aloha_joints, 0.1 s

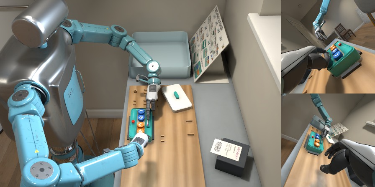R joints 102 69 -118 112 130 -29 -55, 431 -213 130, 0 25 -97, 41 88 22, 33, tips 15 23 125, 24 71 125, 6 71 125. L joints 65 39 -83 84 130 -41 -80, 467 52 59, 0 -42 -91, -1 91 -42, 0, tips 33 -78 95, 29 -110 122, 5 -40 64. Torso joints 308. Base. Camera 513 -891 1067, -7 73 -68, 100 5 -5
[1.138, 0.672, -1.441, 1.472, 2.269, -0.721, -1.388, 0.00, 0.033, -0.078, 0.095, 0.029, -0.110, 0.122, 0.005, -0.040, 0.064, 1.785, 1.212, -2.065, 1.948, 2.271, -0.510, -0.952, 0.35, 0.015, 0.023, 0.125, 0.024, 0.071, 0.125, 0.006, 0.071, 0.125, 0.308, 0.000, 0.000, 0.000]

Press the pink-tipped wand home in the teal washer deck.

[1.117, 0.663, -1.429, 1.452, 2.274, -0.726, -1.421, 0.00, 0.033, -0.079, 0.095, 0.029, -0.110, 0.121, 0.005, -0.040, 0.065, 1.784, 1.212, -2.065, 1.948, 2.270, -0.510, -0.952, 0.35, 0.015, 0.023, 0.125, 0.024, 0.071, 0.125, 0.006, 0.070, 0.125, 0.308, 0.000, 0.000, 0.000]
